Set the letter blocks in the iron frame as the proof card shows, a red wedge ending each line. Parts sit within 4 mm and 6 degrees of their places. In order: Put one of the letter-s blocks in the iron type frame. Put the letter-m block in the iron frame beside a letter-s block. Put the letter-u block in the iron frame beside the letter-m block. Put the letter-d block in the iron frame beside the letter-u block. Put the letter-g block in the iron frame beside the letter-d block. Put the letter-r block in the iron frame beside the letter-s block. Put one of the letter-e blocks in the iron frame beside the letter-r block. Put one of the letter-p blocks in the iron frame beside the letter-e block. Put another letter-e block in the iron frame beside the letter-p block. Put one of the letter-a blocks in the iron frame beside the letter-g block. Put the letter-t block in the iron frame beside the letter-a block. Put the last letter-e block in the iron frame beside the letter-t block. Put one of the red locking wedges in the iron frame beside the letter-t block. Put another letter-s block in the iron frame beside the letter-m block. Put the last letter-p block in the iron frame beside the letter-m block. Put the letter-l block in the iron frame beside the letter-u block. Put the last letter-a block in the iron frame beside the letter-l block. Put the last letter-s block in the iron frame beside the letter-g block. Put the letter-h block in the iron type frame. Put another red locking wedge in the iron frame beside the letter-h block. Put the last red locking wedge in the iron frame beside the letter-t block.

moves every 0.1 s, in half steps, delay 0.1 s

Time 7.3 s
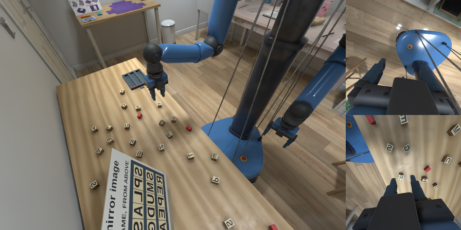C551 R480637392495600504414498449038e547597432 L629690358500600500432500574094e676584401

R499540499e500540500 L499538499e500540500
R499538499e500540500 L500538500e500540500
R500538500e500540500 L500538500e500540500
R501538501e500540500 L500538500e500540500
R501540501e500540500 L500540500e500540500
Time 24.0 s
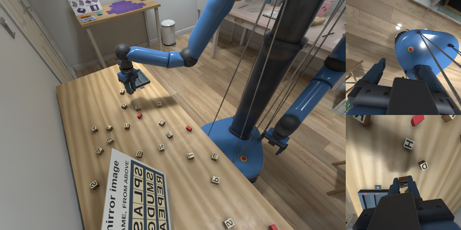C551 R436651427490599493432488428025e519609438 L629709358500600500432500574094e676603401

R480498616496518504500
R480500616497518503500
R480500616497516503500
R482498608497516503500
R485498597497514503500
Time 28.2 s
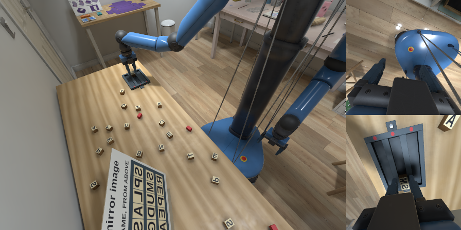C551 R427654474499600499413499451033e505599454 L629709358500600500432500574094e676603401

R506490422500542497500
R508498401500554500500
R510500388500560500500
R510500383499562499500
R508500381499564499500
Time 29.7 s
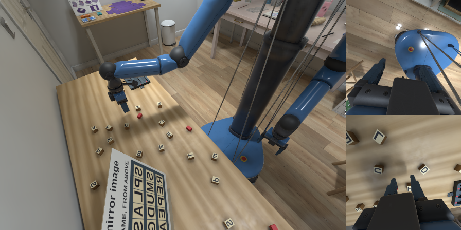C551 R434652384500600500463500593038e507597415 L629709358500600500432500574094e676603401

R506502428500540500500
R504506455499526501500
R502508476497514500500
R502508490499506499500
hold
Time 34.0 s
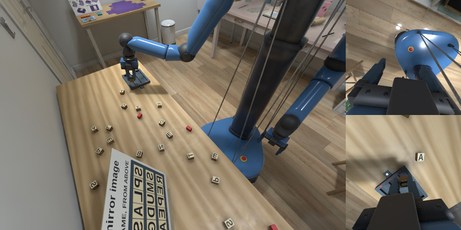C551 R432651456487599491404485477025e517608448 L629709358500600500432500574094e676603401

R496506589505448509500
R497512564504462507500
R499516537504478504500
R500516514503492503500
R500510503501498501500
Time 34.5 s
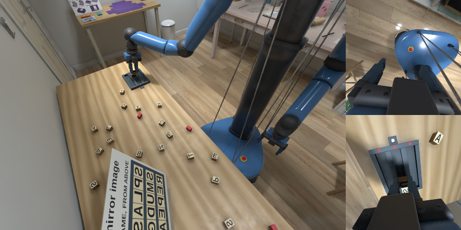C551 R431654471484598490417481448025e516606454 L629709358500600500432500574094e676603401

R500502500
hold
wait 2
R499508501
R497518503
R497520503500498500500
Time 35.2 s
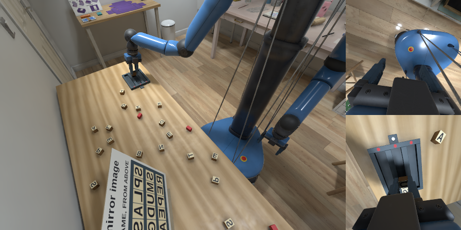C551 R431656471484598490417481448025e516606454 L629709358500600500432500574094e676603401

R499514501
R501508501
R503504503
R501506501504500493500
R499510499510500485500
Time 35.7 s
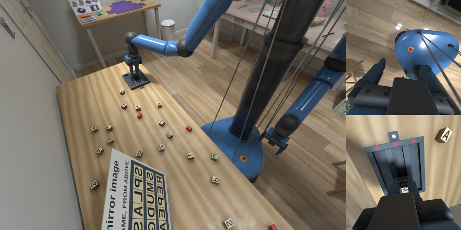C551 R431659472485598490417482447025e515606454 L629709358500600500432500574094e676603401

R497512500513500479500
R496512501513500479500
R497508503509500486500
R497504503
hold
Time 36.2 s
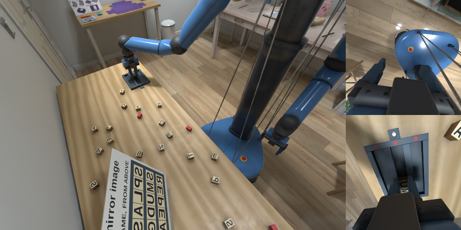C551 R430662472501600500416500446025e507601453 L629709358500600500432500574094e676603401

hold
hold
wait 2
R500500500500500500510
R500500500500500500508
hold
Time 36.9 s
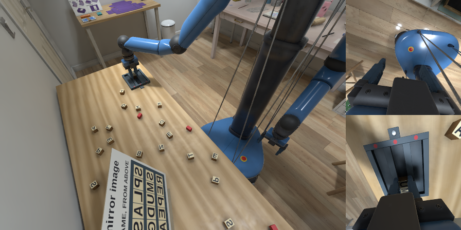C551 R430662472500600500416500446026e507601453 L629709358500600500432500574094e676603401

hold
R500494500
R500482500
R500466497500502500500
R499452487500506500500
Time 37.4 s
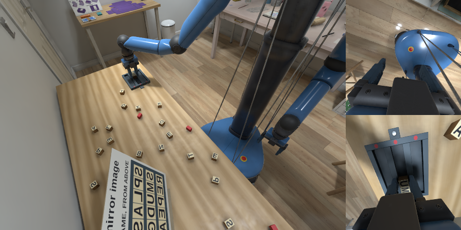C551 R430660472500600500416500446033e507601453 L629709358500600500432500574094e676603401

R498456469500514500505
R497474448500524500500
R495490425500532500500
R492496405500540500500
R493498391500548500500
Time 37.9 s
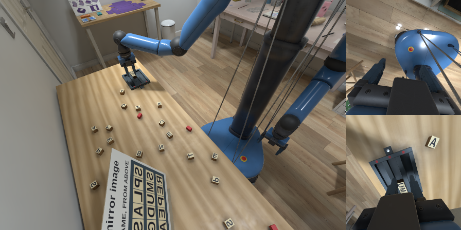C551 R429652461500600500408500462038e507602448 L629709358500600500432500574094e676603401

R493500385500550500500
R494500384500550500500
R494500384500552500500
R493500388499550499500
R494498395497546500500
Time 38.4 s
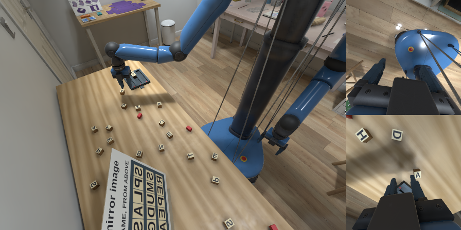C551 R427652426500600501401500513038e505600433 L629709358500600500432500574094e676603401

R495500411499540501500
R496502432500530500500
R498506455500520500500
R499508476500510500500
R499508493500504500500
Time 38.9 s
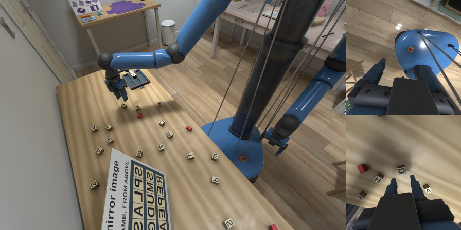C551 R426653407500600501409500542038e503597426 L629709358500600500432500574094e676603401

R499504499499502501500
hold
hold
hold
hold
R501510499
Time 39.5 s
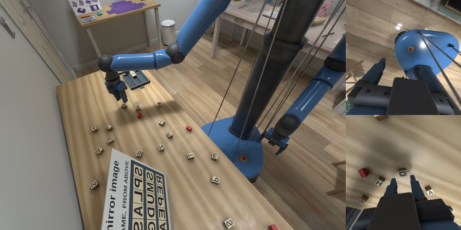C551 R426654406500600500410500543038e503597426 L629709358500600500432500574094e676603401

R501524499
R501532499
R501534499500498500500
R501530499
R500522500500500500500
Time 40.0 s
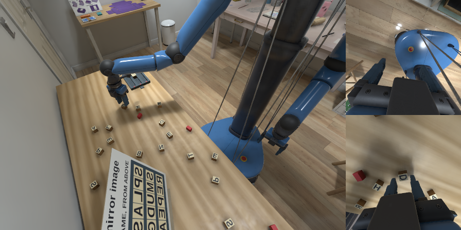C551 R426661406500600500409500542038e503597426 L629709358500600500432500574094e676603401

R500512500
hold
hold
R500500500500500500477
hold
hold
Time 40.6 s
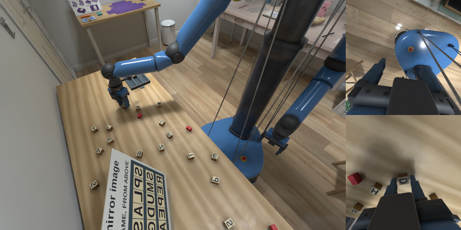C551 R426664406500600500409500542032e503597426 L629709358500600500432500574094e676603401

hold
hold
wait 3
R500486500
R501472501
R501454507500506500500
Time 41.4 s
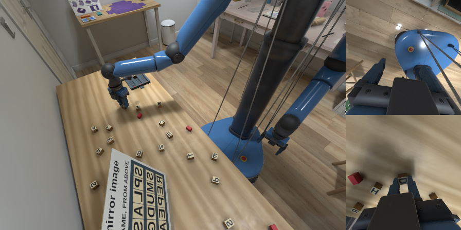C551 R426662406500600500409500542025e503598426 L629709358500600500432500574094e676603401

R501444516500516500500
R502454531499532501500
R506474547497546503500
R508490561496560504500
R510496571496570504500
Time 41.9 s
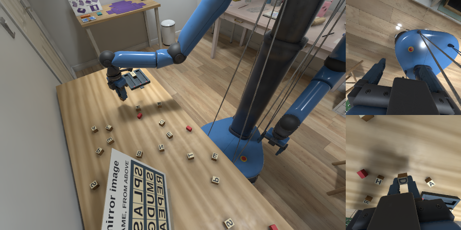C551 R427651414498600499425499567025e507601431 L629709358500600500432500574094e676603401

R510500574494574503500
R510500574493574501500
R510500574491574503500
R510500574491576503500
R510500577493576501500
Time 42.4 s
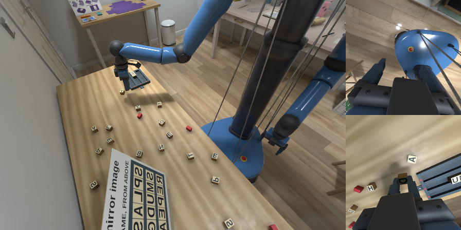C551 R430651435493600495488504599025e513606440 L629709358500600500432500574094e676603401

R511500575490574501500
R510500574489574500500
R510500574489574500500
R508498572489570500500
R508500567489566500500
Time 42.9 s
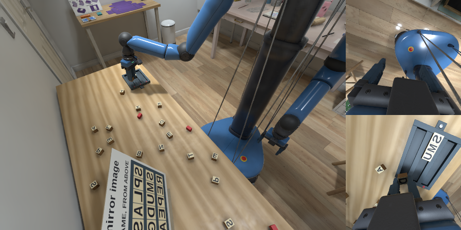C551 R433651456487599491556514582025e517608448 L629709358500600500432500574094e676603401

R507506554492554500500
R506512538494540500500
R504516521496522498500
R501516510497510500500
R500510503
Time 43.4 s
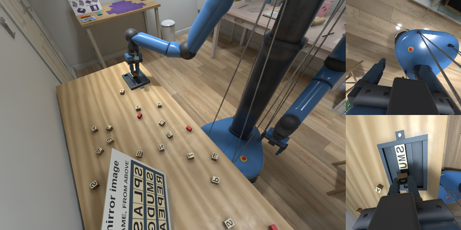C551 R434654467484598490583519553025e519608452 L629709358500600500432500574094e676603401

hold
hold
hold
hold
R499510499
R499520499503498500500
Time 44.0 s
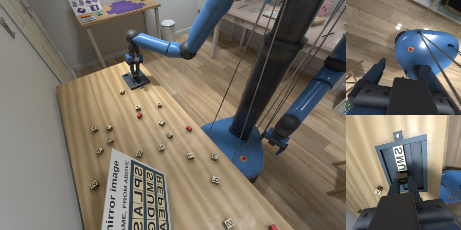C551 R434655467484598490583519552025e519608451 L629709358500600500432500574094e676603401

R500520497
R501514499
R501508501
R503504503
R501506501504500493500
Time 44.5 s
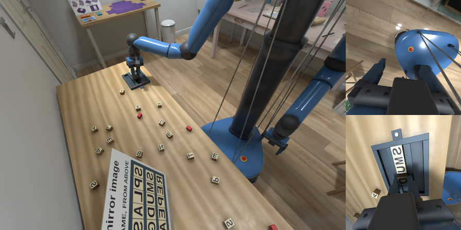C551 R434659467484598491583518553025e520609451 L629709358500600500432500574094e676603401

R497508500510500485500
R497512500513500479500
R496512501513500479500
R496508504509500486500
R497502503
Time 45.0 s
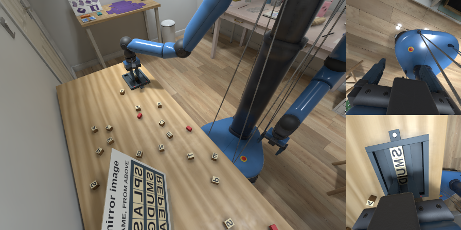C551 R433662467500600501584499554025e511604450 L629709358500600500432500574094e676603401

R500500503
hold
R500500500
hold
R500500500500500500510
R500500500500500500508
hold
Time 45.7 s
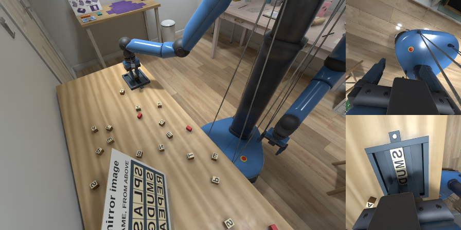C551 R433662468500600501584499554025e511604450 L629709358500600500432500574094e676603401

hold
hold
hold
R500498500
R500486500
R501472499
